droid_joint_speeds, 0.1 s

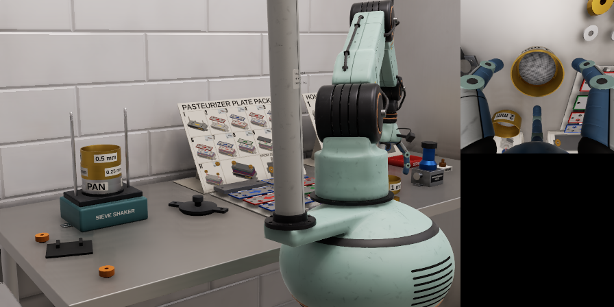R joints 58 52 74 5 53 -121, 320 -525 66, 0 1 -100, 50 86 1, 122, tips 0 -68 147, 60 35 147, -60 34 147. Torso joints 317. Base. Camera -771 843 460, 80 -57 -20, -59 -81 0

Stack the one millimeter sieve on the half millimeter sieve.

[-0.01, 0.16, -0.04, 0.01, -0.12, -0.01, 0.25, 0.000, 0.016, 0.003, -0.022, -0.014, 0.002, 0.030, -0.016, 0.001, 0.000, 0.000, 0.000, 0.00]
